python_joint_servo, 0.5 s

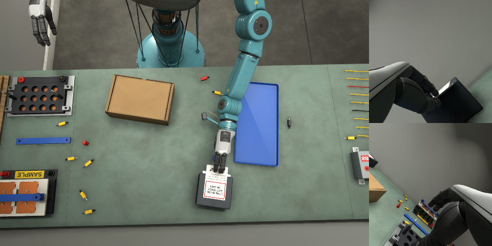R joints 91 92 -127 135 -45 -30 116, 413 -290 193, 54 20 -82, 77 28 57, 76, tips 15 1 124, 21 92 125, 4 92 125. L joints 45 34 -55 46 -90 -26 152, 693 403 81, 76 10 -64, -64 -8 -77, 4, tips 15 -37 125, 21 -55 126, 4 -56 126. Torso joints 355. Base. Camera 791 307 1007, -24 -6 -97, -26 96 0
right.servo_j([1.583, 1.601, -2.213, 2.352, -0.777, -0.524, 2.016])
right.gripper.move(0.076)
right.move_thumb(0.015, 0.001, 0.124)
right.move_index(0.021, 0.092, 0.125)
right.move_middle(0.004, 0.092, 0.125)
left.servo_j([0.777, 0.595, -0.954, 0.798, -1.567, -0.459, 2.651])
left.gripper.move(0.004)
left.move_thumb(0.015, -0.037, 0.125)
left.move_index(0.021, -0.055, 0.126)
left.move_middle(0.004, -0.056, 0.126)
torso.move(0.355)
base.move(0.000, 0.000, 0.000)

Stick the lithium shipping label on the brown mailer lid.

right.servo_j([1.583, 1.602, -2.213, 2.353, -0.776, -0.524, 2.015])
right.move_thumb(0.015, 0.002, 0.124)
left.servo_j([0.764, 0.606, -0.936, 0.831, -1.540, -0.454, 2.612])
left.gripper.move(0.000)
left.move_thumb(0.016, -0.046, 0.122)
left.move_index(0.021, -0.047, 0.123)
left.move_middle(0.005, -0.051, 0.124)
